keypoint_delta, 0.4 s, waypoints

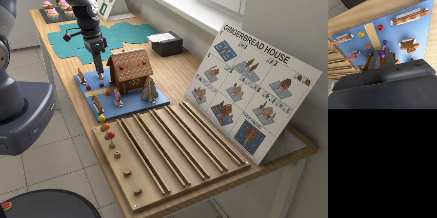R -236 543 1055, 13 99 -11, -43 15 89, 19. Base. Camera 620, 0 57 83, 100 -1 0

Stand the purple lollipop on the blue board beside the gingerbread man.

R500507501499501504502499496 B500500500
